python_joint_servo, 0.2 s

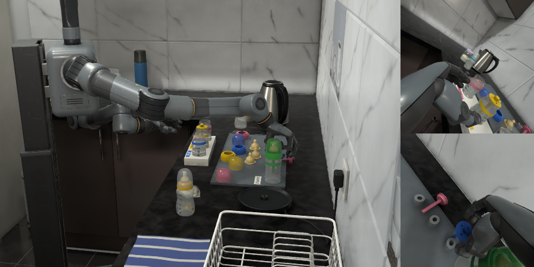R joints 55 55 -58 69 59 -48 32, 750 -346 86, 1 0 -100, 100 -2 1, 57, tips 16 10 123, 27 83 124, 6 84 124, -13 40 67. L joints -8 13 -59 128 107 80 -35, 428 -19 109, 89 -37 -26, -38 -93 0, 68, tips 16 -4 124, 27 -88 125, 6 -89 125, -13 -40 67. Torso joints 717. Base. Camera 124 -1929 727, 20 93 -32, 98 -21 -1
right.servo_j([0.965, 0.965, -1.008, 1.204, 1.033, -0.832, 0.553])
right.gripper.move(0.057)
right.move_thumb(0.016, 0.010, 0.123)
right.move_index(0.027, 0.083, 0.124)
right.move_middle(0.006, 0.084, 0.124)
right.move_ring(-0.013, 0.040, 0.067)
left.servo_j([-0.139, 0.224, -1.038, 2.231, 1.875, 1.396, -0.614])
left.gripper.move(0.068)
left.move_thumb(0.016, -0.004, 0.124)
left.move_index(0.027, -0.088, 0.125)
left.move_middle(0.006, -0.089, 0.125)
left.move_ring(-0.013, -0.040, 0.067)
torso.move(0.717)
base.move(0.000, 0.000, 0.000)

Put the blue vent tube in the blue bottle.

right.servo_j([0.965, 0.965, -1.008, 1.205, 1.033, -0.833, 0.553])
right.move_index(0.027, 0.083, 0.125)
right.move_ring(-0.013, 0.040, 0.066)
left.move_index(0.028, -0.089, 0.125)
left.move_ring(-0.013, -0.040, 0.066)
